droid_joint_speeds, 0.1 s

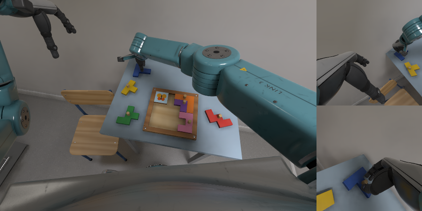R joints 80 -11 -96 32 50 -52 61, 654 32 37, -1 0 -100, 100 0 -1, 23, tips 15 28 125, 21 65 126, 4 66 125. L joints 57 25 -11 112 36 -115 16, 530 249 283, 0 0 -100, -99 17 0, 96, tips 15 12 123, 21 -106 124, 4 -106 125. Torso joints 302. Camera 136 -6 540, 48 -4 -87, -9 -100 0

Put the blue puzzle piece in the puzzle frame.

[-0.06, -0.11, 0.01, -0.23, 0.01, 0.10, -0.09, 0.88, 0.000, 0.000, 0.000, 0.000, 0.000, 0.000, 0.000, 0.000, 0.000, 0.00, 0.00, 0.00, 0.00, 0.00, 0.00, 0.00, 0.00, 0.000, 0.000, 0.000, 0.000, 0.000, 0.000, 0.000, 0.000, 0.000, 0.000]
